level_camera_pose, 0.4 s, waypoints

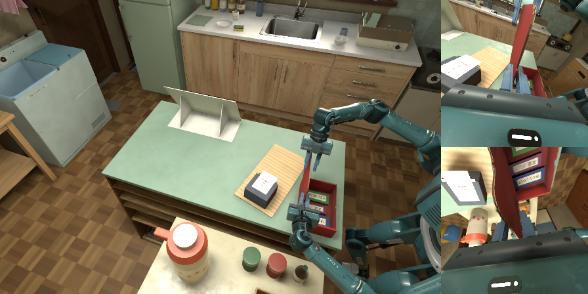R 359 823 641, -12 90 -43, 94 -4 -35, 25. L 331 892 544, 32 18 93, 95 -5 -31, 8. Base. Camera 1945, 0 74 67, 100 1 0
R590706410488590457594496465025 L583723386532518593595495469008 B500500500

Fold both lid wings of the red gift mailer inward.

R596705432475578443589496455028 L583723386531519593595495470000
